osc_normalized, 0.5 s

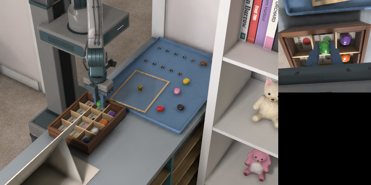R 422 -364 62, 0 0 -100, 100 2 0, 22. Base. Camera 1302 -1418 1291, -42 63 -65, 84 55 0

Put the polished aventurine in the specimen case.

[-0.003, 0.001, -0.185, 0.000, 0.000, 0.000, 0.65, 0.000, 0.000, 0.000]
